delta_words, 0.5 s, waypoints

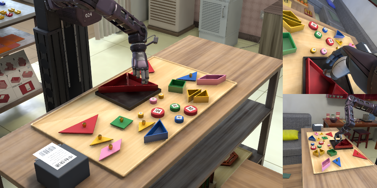R 1 766 1422, 1 100 4, 14 4 -99, 18, tips 13 24 104, 20 54 105, 6 55 105, -9 34 54, -18 33 49. Base. Camera 838, -1 51 86, 100 1 0

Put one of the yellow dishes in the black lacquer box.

R right 73 near 17 tipnear 7 ccw 35 tipright 3 open 1t500500500i500500500m500500500r500500501l501500501 B500500500
